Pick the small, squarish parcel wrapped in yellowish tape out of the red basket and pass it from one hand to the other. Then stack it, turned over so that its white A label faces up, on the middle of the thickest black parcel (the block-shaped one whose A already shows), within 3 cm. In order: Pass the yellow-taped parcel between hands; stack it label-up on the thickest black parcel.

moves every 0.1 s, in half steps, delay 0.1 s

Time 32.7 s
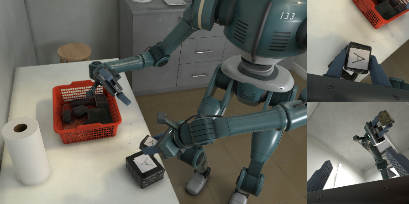C538 R481639443548483414549586510110e515651534 L506663405441571539550493587045e612609396

L516518484480504485500e492474499
L511514491487502490500
L506508495492502494500
L503504497496502495500
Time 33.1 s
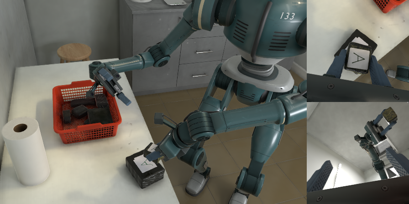C538 R481639443548483414549586510110e515651534 L509666402450581530551500586045e610604396

hold
hold
L494506505
L486514511
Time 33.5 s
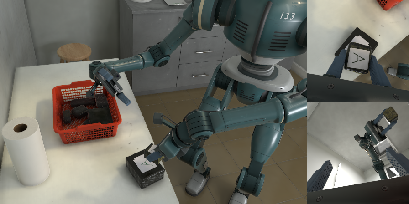C538 R481639443548483414549586510110e515651534 L509667402451582530552500586045e609603396

L476528518
L468536521
L469538523
L477536516
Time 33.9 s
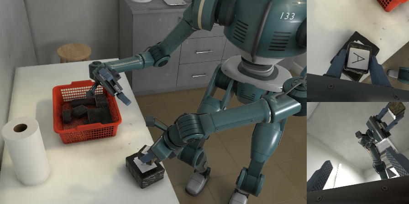C538 R481639443548483414549586510110e515651534 L504673406451582530552499586045e603607402

L486532509
L495526504
L498518501
L497510500
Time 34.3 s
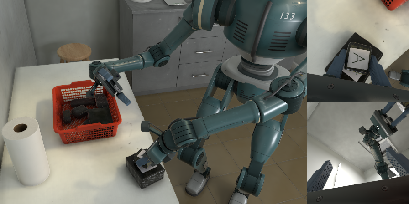C538 R481639443548483414549586510110e515651534 L502679408451582530552500586045e598611409

L500510500
hold
hold
L503510500500500500522
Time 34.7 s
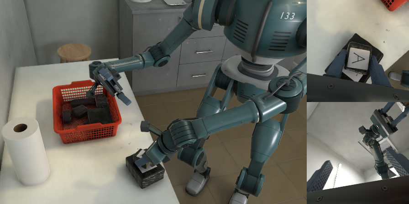C538 R481639443548483414549586510110e515651534 L501679408451582530552500586045e598612410

hold
hold
L500498500
hold
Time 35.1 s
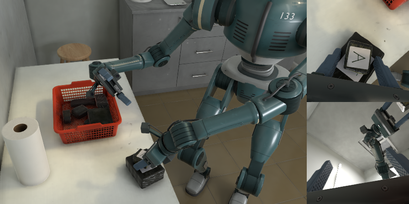C538 R481639443548483414549586510110e515652534 L501681408451582530552500586067e598613410

L503492497
L506480495
L514464491
L518450490
